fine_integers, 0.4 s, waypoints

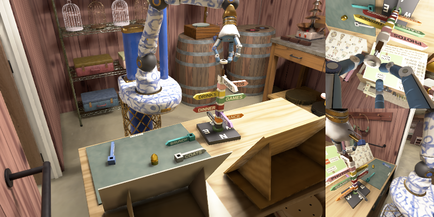R 464 243 384, 44 -26 -86, 41 91 -7, 44, tips 0 -43 147, 4 4 144, -36 20 147. Base. Camera 1335 -412 731, -82 32 -48, 38 92 -4
46425,24337,38361,5316,25736,-2376,4403,0,-4296,14702,424,410,14371,-3592,2016,14695,0,0,0

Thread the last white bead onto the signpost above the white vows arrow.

46483,24277,37463,5352,25744,-2189,4050,0,-3965,14699,344,78,14245,-3608,2016,14691,8,-5,1
